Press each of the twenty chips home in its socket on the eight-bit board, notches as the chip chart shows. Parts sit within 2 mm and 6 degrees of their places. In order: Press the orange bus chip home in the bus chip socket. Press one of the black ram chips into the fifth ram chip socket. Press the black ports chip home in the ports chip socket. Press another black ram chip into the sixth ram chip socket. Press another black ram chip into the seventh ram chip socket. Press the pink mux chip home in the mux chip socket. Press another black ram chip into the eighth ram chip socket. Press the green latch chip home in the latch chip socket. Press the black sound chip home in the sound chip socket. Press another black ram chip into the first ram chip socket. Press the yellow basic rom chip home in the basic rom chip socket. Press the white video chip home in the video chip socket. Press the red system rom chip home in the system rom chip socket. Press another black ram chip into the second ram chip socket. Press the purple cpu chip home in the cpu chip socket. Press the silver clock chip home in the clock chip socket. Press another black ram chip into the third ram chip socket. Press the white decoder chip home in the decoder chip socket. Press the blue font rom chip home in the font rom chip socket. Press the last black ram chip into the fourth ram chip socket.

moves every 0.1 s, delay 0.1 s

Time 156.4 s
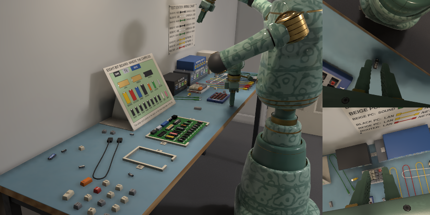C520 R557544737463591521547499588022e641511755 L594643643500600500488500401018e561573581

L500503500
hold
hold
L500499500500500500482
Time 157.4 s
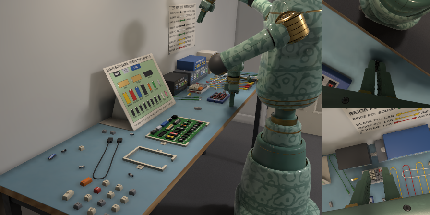C520 R557544737463591521547499588022e641511755 L594645643500600500488500401006e562574580

L500485499500498500500
L496476493500491500500
L490471485500482500500
L480473472500473500500
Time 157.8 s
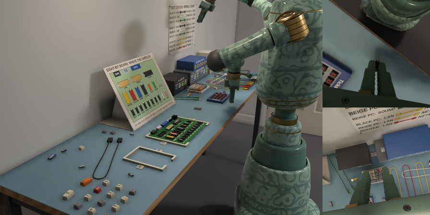C520 R557544737463591521547499588022e641511755 L593637642500600500497500400006e560570580

L472479460499465499500
L465487451499461499500
L461494446500461499500e497488433
L460498444500461500500e505491431
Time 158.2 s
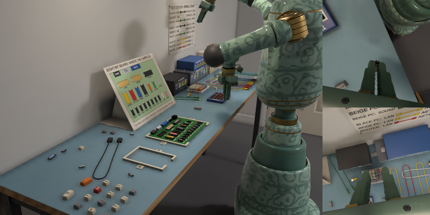C520 R557544737463591521547499588022e641511755 L581630625500600500545500411006e554561563

L461500444499461500500
L461500445499461500500
L461500446500461500500
L460500445500461500500
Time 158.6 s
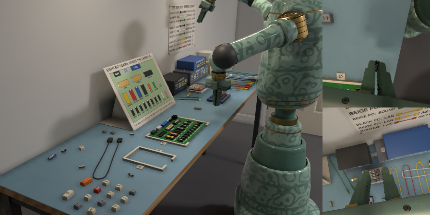C520 R557544737463591521547499588022e641511755 L565629601500600500586500449006e558557535

L461500445499461500500
L461500445499462500500
L461500446500462500500
L461500446500462500500
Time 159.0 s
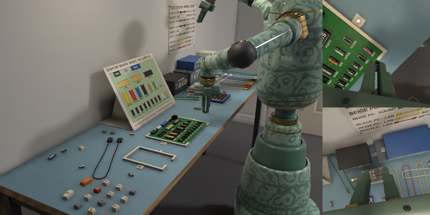C520 R557544737463591521547499588022e641511755 L549629578500600500600500503006e568551515

L461500445500461500500
L461501446500461500500
L462505447500462500500
L467511454499465501500
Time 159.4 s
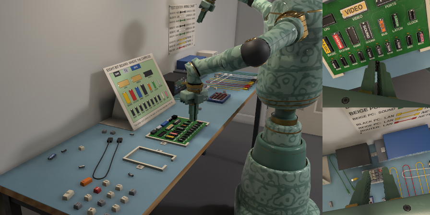C520 R557544737463591521547499588022e641511755 L533630556501600501583499556006e577547506

L474517463499468501500
L483520477500474500500
L492519489500481500500
L497512497500490501500
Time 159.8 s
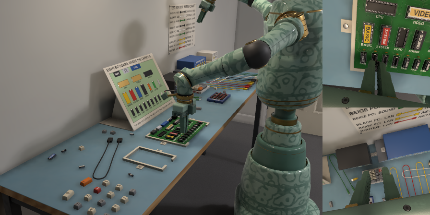C520 R557544737463591521547499588022e641511755 L523637542501600501552499586006e577549505

hold
L501500501500500500500
hold
hold
hold
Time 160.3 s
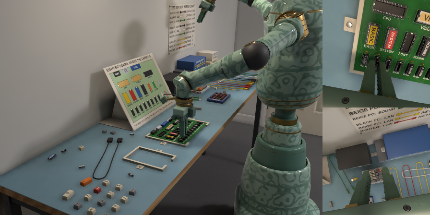C520 R557544737463591521547499588022e641511755 L523639541500600500547500588006e577550506

hold
L500502500
L500504500
L501505500
L501504500
